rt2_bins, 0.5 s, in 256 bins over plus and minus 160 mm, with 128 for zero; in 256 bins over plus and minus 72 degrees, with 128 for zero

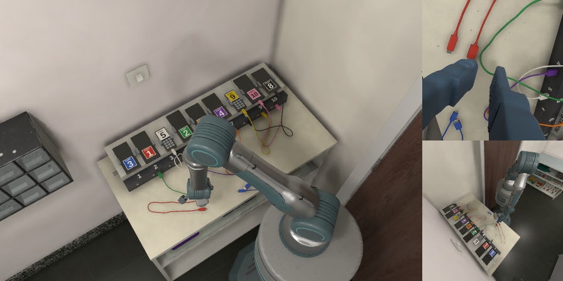R 417 189 920, 32 -13 -94, 90 -28 34, 20. Base. Camera -120 429 2403, 42 -24 -88, -55 -84 -3

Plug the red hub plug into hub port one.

0 125 130 99 134 134 109 199 128 128 128
